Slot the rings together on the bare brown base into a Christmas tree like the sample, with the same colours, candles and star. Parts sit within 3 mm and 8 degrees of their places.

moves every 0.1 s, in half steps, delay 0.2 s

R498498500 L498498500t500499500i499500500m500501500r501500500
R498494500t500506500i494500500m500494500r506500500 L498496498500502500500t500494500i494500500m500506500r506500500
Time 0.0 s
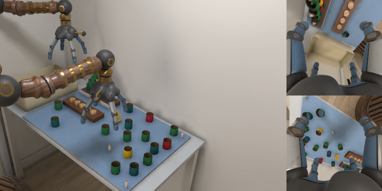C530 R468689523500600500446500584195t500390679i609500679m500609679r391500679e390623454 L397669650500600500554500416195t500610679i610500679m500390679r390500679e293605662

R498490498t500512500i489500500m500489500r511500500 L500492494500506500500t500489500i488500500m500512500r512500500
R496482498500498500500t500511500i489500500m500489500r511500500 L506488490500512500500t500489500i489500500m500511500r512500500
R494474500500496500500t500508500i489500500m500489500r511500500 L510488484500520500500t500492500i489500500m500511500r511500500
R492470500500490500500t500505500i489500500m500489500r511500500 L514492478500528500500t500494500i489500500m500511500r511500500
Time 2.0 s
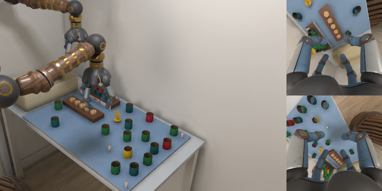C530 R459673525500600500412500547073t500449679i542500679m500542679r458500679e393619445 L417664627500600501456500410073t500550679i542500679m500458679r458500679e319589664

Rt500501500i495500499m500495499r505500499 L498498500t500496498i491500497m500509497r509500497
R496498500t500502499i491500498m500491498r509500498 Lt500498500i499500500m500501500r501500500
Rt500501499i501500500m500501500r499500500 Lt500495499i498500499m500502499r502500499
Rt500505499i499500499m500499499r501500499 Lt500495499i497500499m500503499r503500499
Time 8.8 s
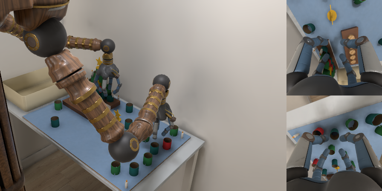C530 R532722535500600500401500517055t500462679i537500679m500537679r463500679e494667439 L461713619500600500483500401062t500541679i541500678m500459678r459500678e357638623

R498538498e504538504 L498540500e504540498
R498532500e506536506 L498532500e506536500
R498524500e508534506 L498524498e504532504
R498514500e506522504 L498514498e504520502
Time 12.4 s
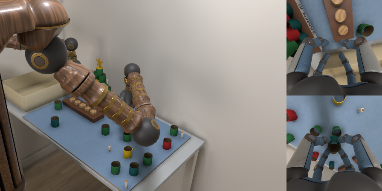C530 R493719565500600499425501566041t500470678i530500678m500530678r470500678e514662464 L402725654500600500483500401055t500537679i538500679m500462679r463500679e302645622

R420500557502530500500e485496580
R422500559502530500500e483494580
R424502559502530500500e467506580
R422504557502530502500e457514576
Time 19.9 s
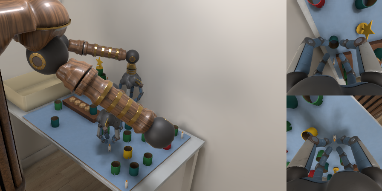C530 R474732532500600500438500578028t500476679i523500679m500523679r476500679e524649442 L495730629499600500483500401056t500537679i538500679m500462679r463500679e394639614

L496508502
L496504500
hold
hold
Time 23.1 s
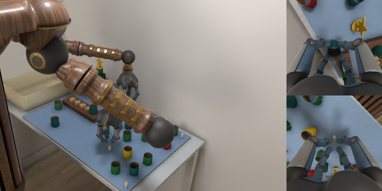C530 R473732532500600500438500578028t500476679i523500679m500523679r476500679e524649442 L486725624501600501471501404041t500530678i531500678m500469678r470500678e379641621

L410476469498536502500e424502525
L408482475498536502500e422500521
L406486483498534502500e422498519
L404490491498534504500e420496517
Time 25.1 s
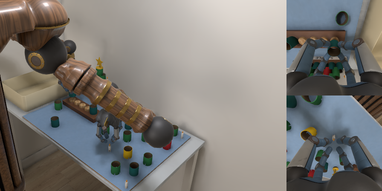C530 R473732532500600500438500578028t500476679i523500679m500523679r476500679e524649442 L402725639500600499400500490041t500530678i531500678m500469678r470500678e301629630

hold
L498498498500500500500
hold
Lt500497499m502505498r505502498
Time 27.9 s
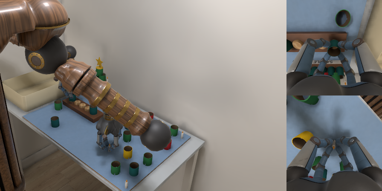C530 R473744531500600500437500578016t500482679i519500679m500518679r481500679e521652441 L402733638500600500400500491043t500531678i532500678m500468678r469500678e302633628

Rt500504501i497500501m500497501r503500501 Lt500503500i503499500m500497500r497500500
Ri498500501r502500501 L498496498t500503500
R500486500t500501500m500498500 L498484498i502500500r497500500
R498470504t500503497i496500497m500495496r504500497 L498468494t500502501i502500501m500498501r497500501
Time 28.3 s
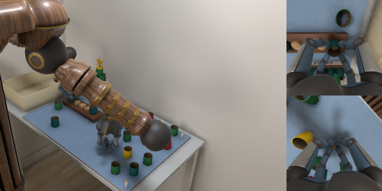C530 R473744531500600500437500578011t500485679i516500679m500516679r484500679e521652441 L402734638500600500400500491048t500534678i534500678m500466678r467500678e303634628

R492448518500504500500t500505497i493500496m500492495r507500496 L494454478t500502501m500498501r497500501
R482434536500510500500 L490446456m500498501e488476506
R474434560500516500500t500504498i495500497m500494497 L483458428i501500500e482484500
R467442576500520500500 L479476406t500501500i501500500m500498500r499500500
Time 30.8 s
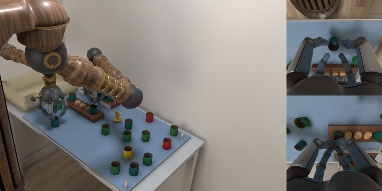C530 R445719603500600500490500600009t500486678i514500678m500515678r486500678e497657513 L388732581500600500400500491056t500538679i538500679m500462679r463500679e294644619

hold
hold
hold
R502498494
hold
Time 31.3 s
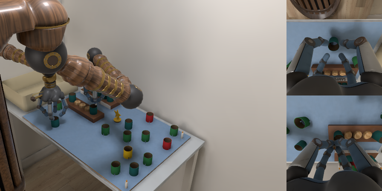C530 R445719603500600500490500600009t500486678i514500678m500515678r486500678e497657513 L388732580500600500400500491056t500538679i538500679m500462679r463500679e294644619

R502498496
hold
hold
hold
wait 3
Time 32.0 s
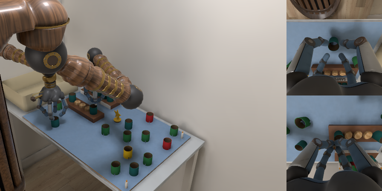C530 R445719603500600500490500600009t500486678i514500678m500515678r486500678e498657513 L388732581500600500400500491056t500538679i538500679m500462679r463500679e294644619

hold
R500508496504502500500 L504510498
R500516496508502502500 L506522498
R500518496506502502500 L504528496
R500516496 L500528496t500497500i497500500m500502500r503500500
R500516496 L498524498t500495500i495500500m500505500r505500500
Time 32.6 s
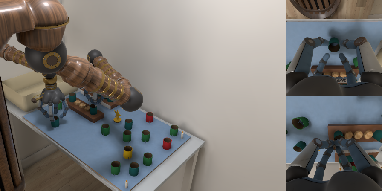C530 R445722603499600504492496600009t500486678i514500678m500515678r486500678e498659510 L389736580500600500400500491056t500538679i538500679m500462679r463500679e295646618

R500514498t500503499i497500499m500495498r504500499 L500520498t500495500r505500500
R500512498t500501499i499500499m500498499r501500499e500498504 L500512498t500496500i495500500m500505500r504500500
R500510498t500499500i501500500m500501500r499500500 L500506498t500498499i496500499m500503499r504500499
R502506496i501500500m500501500 L500502498t500495498i492500497m500507497r508500497
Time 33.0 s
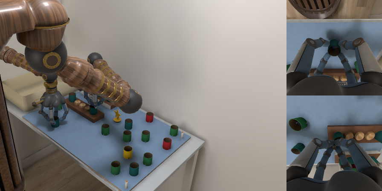C530 R445725603499600504492496600010t500486678i514500678m500515678r485500678e497660509 L389741580500600500400500491045t500532679i533500679m500467679r468500679e295648617

R500504496t500498500i502500500m500502500r498500500
Rt500498500i503500500m500503500r497500500
Rt500497500i503500500m500503500r497500500 L500498498
Rt500497500i503500500m500503500r497500500 L500486498
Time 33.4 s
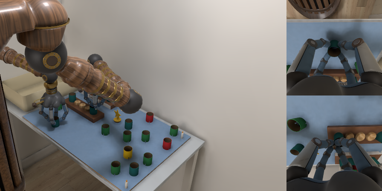C530 R445727603499600504492496600014t500484678i517500678m500517678r483500678e497661509 L389742580500600500400500491042t500530678i531500678m500469678r470500678e295648617

R500496498t500497500i503500500m500503500 L502470500
R500484496t500498501i502500501r498500501 L510448510
R502466496t500498501i502500501 L522432526
R506440490 L538434546
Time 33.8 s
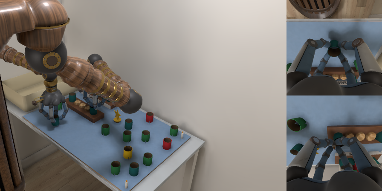C530 R445725603499600504492496600021t500480678i520500678m500520678r480500678e497660509 L390735582500600500400500490042t500530678i531500678m500469678r470500678e295646619

R512420478500498500500e526474500 L552444562
R526424452498496500500e538478478 L557456572
R540436430498494500500t500498500i502500500m500502500r497500500e556470458 L561466576
R547458412498494500500e576452443 L563476576
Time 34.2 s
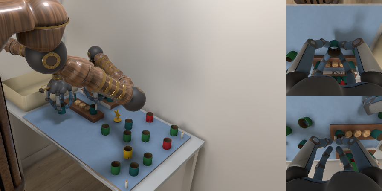C530 R447712599499600504491496599023t500479679i521500679m500521678r479500679e500657509 L398724593500600500400500491042t500530678i531500678m500469678r470500678e299641623

R553476404498494500500t500498500i503500500m500503500e571460426 L563482578
R555492400496492500500t500497500i503500500m500503500r497500500e553486410 L561492576
R555500398496492500500i503500500e539500402 L555502572
R555506400496494500500t500496500i504500500m500504501r496500500e533502398 L544516556
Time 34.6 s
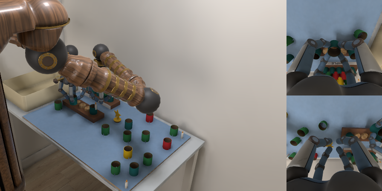C530 R459704578499600504485496599028t500476679i524500679m500524678r476500679e517650490 L414719613499600499400499491042t500530678i531500678m500469678r470500678e313636630

R555510400496494500500e529498394 L528528538
R553514400496494500500t500496500i504500500m500504500r496500500e523494392 L514528518
R553518400496494500500t500498500m500503500e519490388 L504522504
R553520402498494500500t500497500i504500500m500504500r496500500e513486388
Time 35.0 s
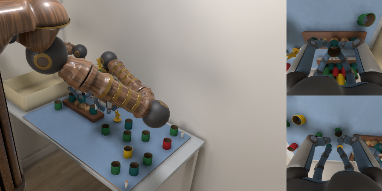C530 R471706557499600503480497598036t500472679i528500678m500528679r472500679e523650466 L421724622499600499400499491042t500530678i531500678m500469678r470500678e319637631

R555522404498494500500 L498502496
R555522404496492500500t500496500i504500500m500504500r496500500
R553524404496492500500
R551526406498494498500t500496500i504500500m500504500r496500500
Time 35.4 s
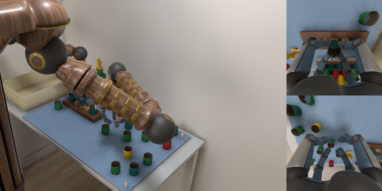C530 R482711538499600503476497597043t500469679i531500678m500531679r469500679e525647445 L421726622500600500400500491042t500530678i531500678m500469678r470500678e319638631

R551528408498494498500
R551530408498494500500t500496500i504500500m500504500r496500500
R549532408498494500500
R549536412498494500500
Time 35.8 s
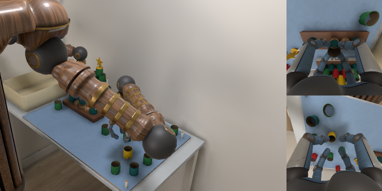C530 R495718515500600501470499595052t500464679i536500678m500536679r464500679e521639414 L421726622500600500400500491042t500530678i531500678m500469678r470500678e319638631

R545540418498494500500
R536542434498496500500
R526540452498496498500
R514532474
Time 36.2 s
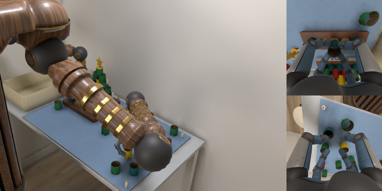C530 R504727498499600501466499594056t500462679i538500678m500537679r462500679e515633397 L421726622500600500400500491042t500530678i531500678m500469678r470500678e319638631

R502522490
R498510498
hold
hold
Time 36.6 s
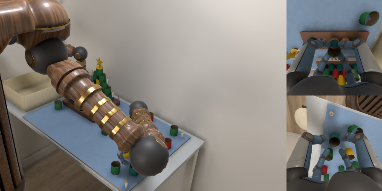C530 R507732494500600500465500594056t500462679i538500678m500538679r462500679e513633394 L422726622500600500400500491042t500530678i531500678m500469678r470500678e319638631

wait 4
R496500502 L496500500
hold
R496498500
L498498500
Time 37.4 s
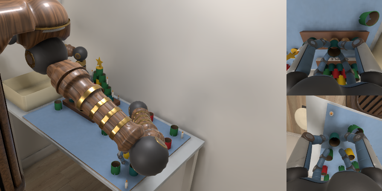C530 R506732495500600500465500594056t500462679i538500678m500538679r462500679e513633395 L421726622500600500400500491042t500530678i531500678m500469678r470500678e319638631

hold
R498500500 L498500500
R500510500 L498504500
R500522502 L498510500
R498526500 L498514500
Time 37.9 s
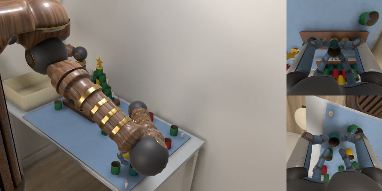C530 R506732495500600500465500594056t500462679i538500678m500538679r462500679e513633395 L421726622500600500400500491042t500530678i531500678m500469678r470500678e319638631

R498526500t500503500i498500500m500497500r503500500 L498516500
R498524500t500505500i496500500m500495500r505500500 L498516498
R498520500t500505500m500495500 L498516498t500497499i496500498m500503499r505501498
R498512498t500504500i496500500m500496500r505500500 L498516500t500499500i499500500m500501500r502500500
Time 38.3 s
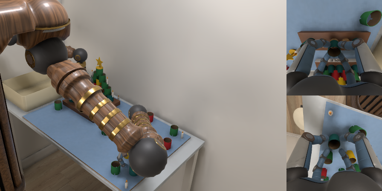C530 R506738495500600500465500594055t500463679i537500678m500537679r463500679e513636396 L421729622500600500400500491042t500530678i531500678m500469678r470500678e319639630

R498506498t500501499i499500499m500498499r502500499 L496516500t500501500i501500500m500499500r499500500
Rt500504498i494500498m500494497r506500497 L496514498t500502500i501500500m500499500r499500500
Rt500505498i493500497m500492497r507500497 L498506500t500502500i502500500m500498500r498500500
Ri494500498 Lt500503500i502500500m500498500r498500500
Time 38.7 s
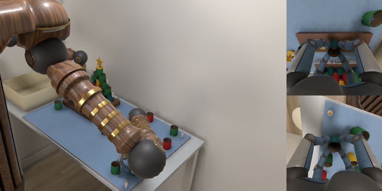C530 R506742495500600500465500594044t500468679i533500678m500532679r468500679e512637396 L421733622500600500400500491043t500531678i532500679m500468678r469500679e319641629

R498496500m500494498 L498498498t500503500i503500500m500497500r497500500
R498484500 L498486498t500503500i503500500m500498500r496500500
R496466502 L496472498t500502500i503500500m500498500
R488442514500502500500 L484452492t500502500e490476510
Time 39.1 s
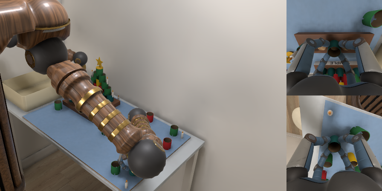C530 R506741495500600500465500594041t500470678i531500678m500530678r470500678e512637396 L421734622500600500400500491049t500534678i534500678m500466678r466500679e319642629

R478424530 L470438480e476470510
R466424550500504500500 L450442464e456476502
R454432570 L432456450i501500501m500498501r499500500e442486492
R447444582500504500500 L422472441e434490486
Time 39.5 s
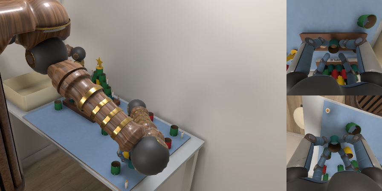C530 R504728500500600500466500594041t500470678i531500678m500530678r470500678e516635400 L417722619500600500400500491054t500537678i537500678m500464678r463500679e313636630

R443454586500506500500 L418482437i501500500
R441460588500506500500 L416490437
R441464588500506500500 L416494437
R441468588500506500500e517530620 L420500437
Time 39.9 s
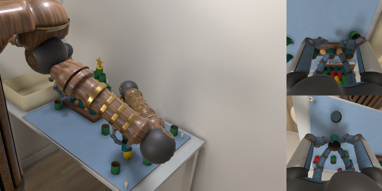C530 R494717515500600500470500595041t500470678i531500678m501530678r470499678e521639415 L403717608501600501400501491055t500537678i538500679m500462679r463500679e301635627

R441472590500506500500e511526622 L424504441
R441474590502504500500e501524622 L438510452
R441476590502504500500i495499498m499495498r504501498e493524620 L452516464
R441480590502506500500e493512622 L472518478
